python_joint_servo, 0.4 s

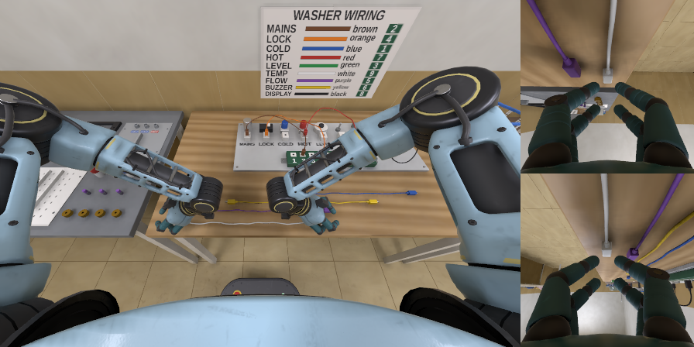R joints 104 11 -135 116 93 -92 98, 327 -212 45, 0 -73 -68, 100 0 0, 19, tips 19 -18 131, 19 17 131, -19 18 131, -19 -18 131. L joints 105 28 -139 124 80 -95 94, 328 287 45, 0 73 -68, -100 0 0, 20, tips 19 18 131, 19 -18 131, -19 -18 131, -19 18 131. Torso joints 672. Base. Camera 127 0 562, 58 0 -81, -1 -100 0
right.servo_j([1.823, 0.193, -2.362, 2.025, 1.621, -1.614, 1.714])
right.gripper.move(0.019)
right.move_thumb(0.019, -0.018, 0.131)
right.move_index(0.019, 0.017, 0.131)
right.move_middle(-0.019, 0.018, 0.131)
right.move_ring(-0.019, -0.018, 0.131)
left.servo_j([1.828, 0.489, -2.427, 2.161, 1.396, -1.665, 1.647])
left.gripper.move(0.020)
left.move_thumb(0.019, 0.018, 0.131)
left.move_index(0.019, -0.018, 0.131)
left.move_middle(-0.019, -0.018, 0.131)
left.move_ring(-0.019, 0.018, 0.131)
torso.move(0.672)
base.move(0.000, 0.000, 0.000)

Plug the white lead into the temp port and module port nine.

right.servo_j([1.784, 0.176, -2.379, 1.996, 1.594, -1.594, 1.723])
right.move_index(0.019, 0.018, 0.131)
left.servo_j([1.783, 0.477, -2.439, 2.133, 1.358, -1.645, 1.659])
left.move_index(0.019, -0.019, 0.131)
left.move_middle(-0.019, -0.017, 0.131)
left.move_ring(-0.019, 0.017, 0.131)
